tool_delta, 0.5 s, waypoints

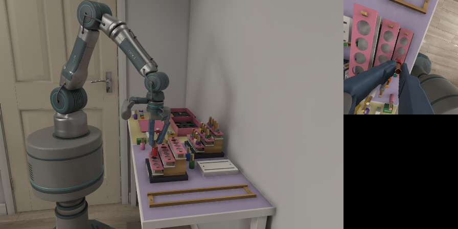R -62 401 976, -4 100 -1, -98 -4 -20, 12. Base. Camera 1305, 1 28 96, 100 -3 0

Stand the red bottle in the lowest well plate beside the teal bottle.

R500500522500500501488 B500500500
